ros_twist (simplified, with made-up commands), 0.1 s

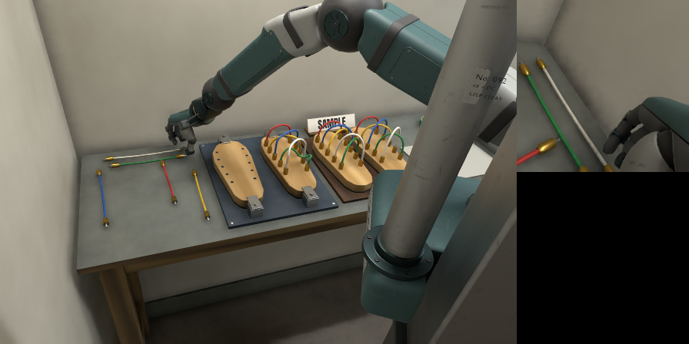R 332 673 20, -7 9 -99, 52 85 4, 15, tips 17 26 107, 17 69 107, 6 43 74. Base. Camera -436 279 612, 77 18 -61, 27 -96 6

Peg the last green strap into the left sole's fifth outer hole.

twist: {linear: {x: 0.001, y: -0.003, z: -0.071}, angular: {x: 0.00, y: 0.00, z: 0.00}}
gripper: {position: 0.015}
thumb: {thumb_x: 0.000, thumb_y: 0.000, thumb_z: 0.000}
index: {index_x: 0.000, index_y: 0.000, index_z: 0.000}
middle: {middle_x: 0.000, middle_y: 0.000, middle_z: 0.000}
cmd_vel: {linear: {x: 0.000, y: 0.000}, angular: {z: 0.00}}
